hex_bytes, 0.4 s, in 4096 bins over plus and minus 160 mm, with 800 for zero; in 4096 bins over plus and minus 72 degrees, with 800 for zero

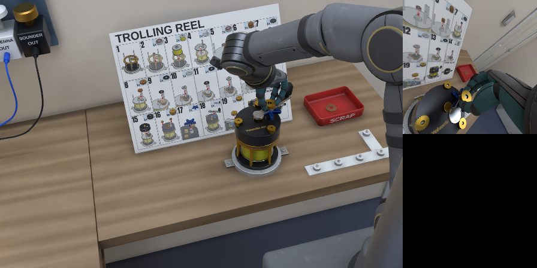R 113 664 757, -2 100 1, 76 1 65, 19, tips 12 23 104, 20 55 105, 5 55 105. Base. Camera 1658, -4 70 71, 100 6 0

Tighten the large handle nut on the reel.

8028018017F67F8BFDF33800800800800800800800800800800800800
